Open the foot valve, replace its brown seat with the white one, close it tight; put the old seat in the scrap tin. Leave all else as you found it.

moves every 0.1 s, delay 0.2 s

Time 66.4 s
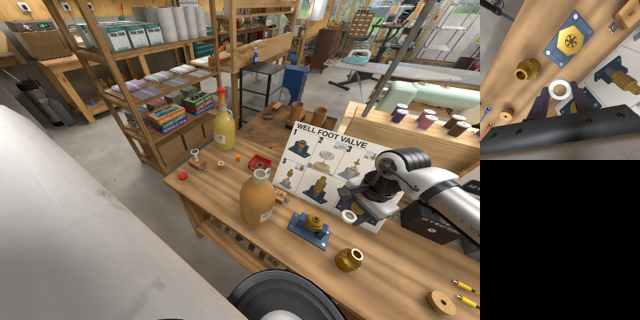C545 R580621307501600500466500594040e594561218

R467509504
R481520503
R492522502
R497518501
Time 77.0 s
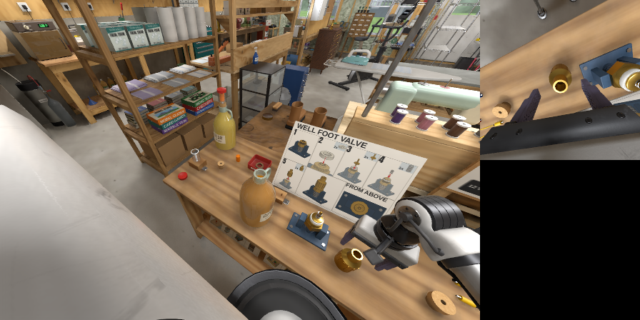C545 R586630283500600500429500571079e585579193

R500520501500500500495
R500534501
R499542501
R500537501
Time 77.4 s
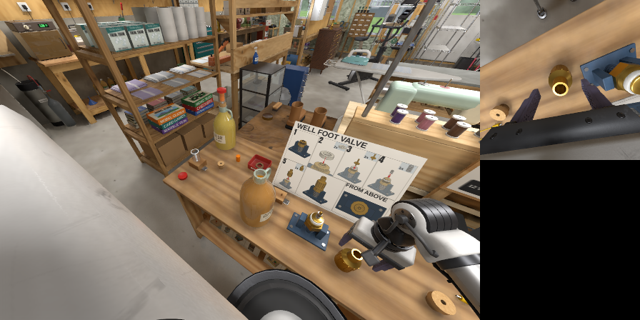C545 R586636283500600500429500571079e585583193

R500526500
R500513500
hold
hold
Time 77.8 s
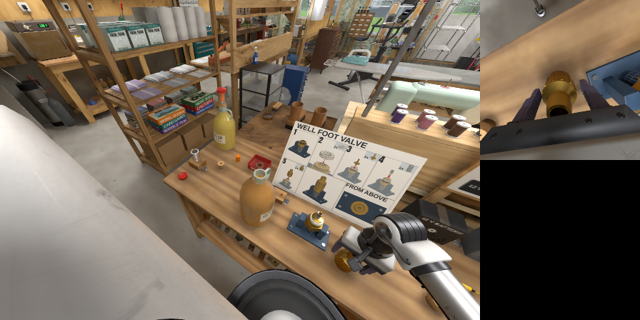C545 R585650283500600500429500571074e585588193

R500499500500500500460
R500500500500500500460
R500500500500500500460
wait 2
R500500500500500500460
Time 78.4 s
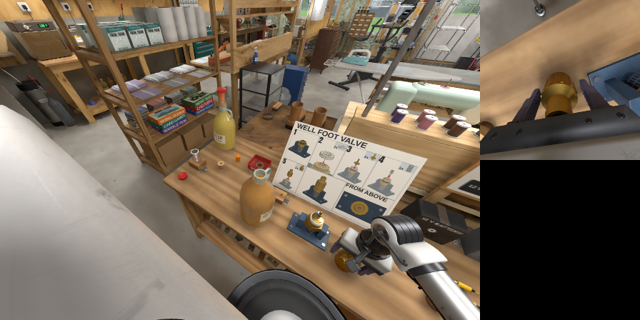C545 R585650283500600500429500571066e585588193

R500500500500500500490
R500500500500500500490
R500500500500500500490
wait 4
R500491500500498500500
R500480500500495500500
R500464500500491500500
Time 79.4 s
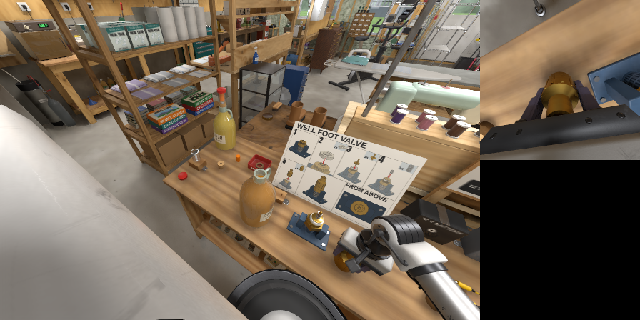C545 R585650283500600500429500570056e585587193

R500452499500489500500
R500447500500487500500
R499447501500486500500e502479505
R494450507500484500500e505479511
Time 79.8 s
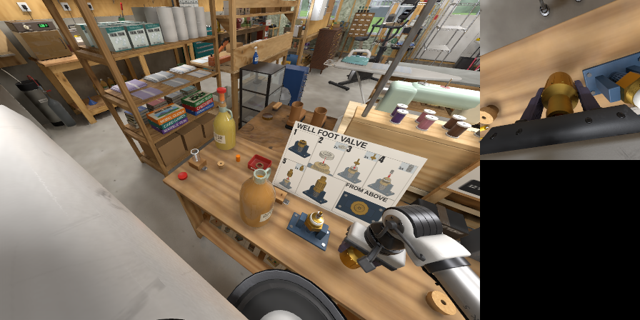C545 R585634283500600500420500560056e585578193

R489456514500483500500e509480519
R483467522499482500500e514484527
R478476527500482500500e515486534
R474484532500482500500e516488539
